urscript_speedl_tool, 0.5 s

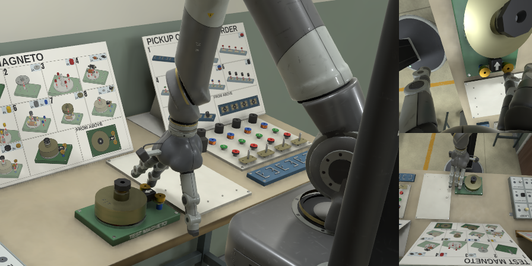R 23 731 1267, -2 100 4, -51 -4 86, 152, tips 0 -93 176, 30 125 157, 0 100 174, -30 124 157. Camera 778, 5 40 91, 99 -11 0

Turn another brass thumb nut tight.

speedl(in_tool([0.050, 0.003, -0.033, 0.00, 0.00, 0.00]), a=5)
rq_move(0)
set_thumb([0.000, 0.000, 0.000])
set_index([0.000, 0.000, 0.000])
set_middle([0.000, 0.010, -0.004])
set_ring([0.000, 0.000, 0.000])
